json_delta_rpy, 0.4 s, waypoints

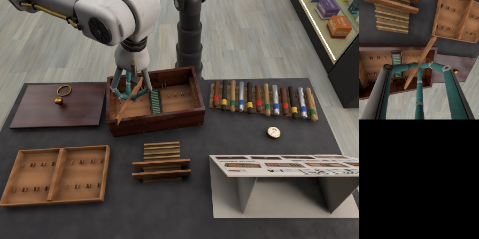R 338 -459 1020, -15 -21 -97, -77 -59 25, 3, tips 0 -11 199, 6 4 198, -3 4 199. Base. Camera 775 -543 1541, -45 27 -85, 54 84 -2

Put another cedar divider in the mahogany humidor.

{"arm": {"position": {"x": -60.6, "y": -2.9, "z": -0.5}, "rotation": {"roll": -2.2, "pitch": 2.8, "yaw": 15.5}, "grip": 0.00, "thumb": {"thumb_x": 0.0, "thumb_y": 11.5, "thumb_z": -4.2}, "index": {"index_x": -10.3, "index_y": -6.9, "index_z": -4.6}, "middle": {"middle_x": 11.4, "middle_y": -9.6, "middle_z": -5.8}}, "base": {"forward": -0.1, "left": 0.0, "turn_left": 0.0}}
